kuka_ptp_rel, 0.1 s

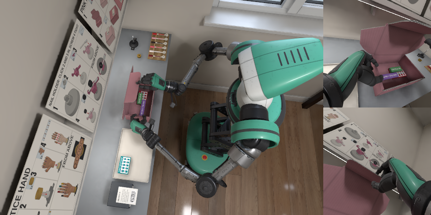R joints 49 34 -68 111 -55 -67 91, 592 -53 237, 94 0 -35, 35 -1 94, 12, tips 15 27 124, 15 65 125, 7 43 74, -10 40 66, -21 40 59. L joints 50 46 -57 92 77 -26 46, 585 71 91, 0 -80 -60, -100 0 0, 19, tips 15 -23 124, 15 -70 125, 7 -44 74, -10 -40 66, -22 -39 59. Torso joints 243. Base. Camera 440 517 1324, 2 -38 -92, -99 -12 3

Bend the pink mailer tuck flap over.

R: PTP_REL {A1 -0.79, A2 4.53, A3 2.20, A4 4.33, A5 6.14, A6 1.64, A7 0.38}
R: GRIP(17.1)
R: SET_index({index_x 0.1, index_y 1.8, index_z -0.7})
L: PTP_REL {A1 0.09, A2 0.01, A3 0.03, A4 0.10, A5 -0.17, A6 -0.10, A7 0.22}
L: GRIP(20.9)
L: SET_index({index_x -0.2, index_y 0.0, index_z 0.9})
